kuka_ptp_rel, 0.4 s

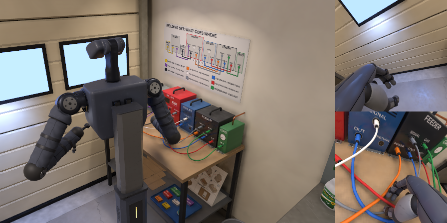R joints -20 17 14 102 -16 -90 109, 275 -497 848, 11 -5 -99, -41 -91 -1, 18, tips 15 31 125, 23 63 126, 6 63 125, -9 40 66, -21 39 59. L joints -26 40 -37 143 -29 -83 85, 291 200 987, 16 -11 -98, -87 -49 -9, 23, tips 15 -28 124, 23 -66 125, 6 -66 125, -10 -40 66, -21 -39 59. Torso joints 885. Base. Camera -1168 475 1938, 75 -50 -44, -54 -84 3

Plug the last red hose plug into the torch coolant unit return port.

R: PTP_REL {A1 0.11, A2 0.03, A3 -0.01, A4 -0.17, A5 0.03, A6 0.05, A7 -0.02}
R: GRIP(2.4)
R: SET_thumb({thumb_x 0.2, thumb_y 8.4, thumb_z 0.1})
R: SET_index({index_x 0.1, index_y -8.4, index_z 0.7})
R: SET_middle({middle_x 0.0, middle_y -7.1, middle_z 1.3})
L: PTP_REL {A1 0.14, A2 -0.14, A3 -0.07, A4 -0.05, A5 0.01, A6 -0.11, A7 -0.13}
L: GRIP(23.8)
